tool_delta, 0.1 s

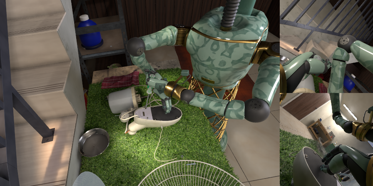R 65 638 508, 6 86 -50, 41 -48 -78, 7, tips 12 30 104, 18 50 105, 4 50 105. L -6 449 578, -29 -1 96, 95 11 29, 0, tips 30 -57 88, 16 -31 53, 5 -31 50. Camera 740, -7 71 71, 100 10 0

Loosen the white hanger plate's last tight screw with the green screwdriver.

R499497505500500500521t500479503i500499500m500500500 L498495500514504497500t498496497i501497496m500497497
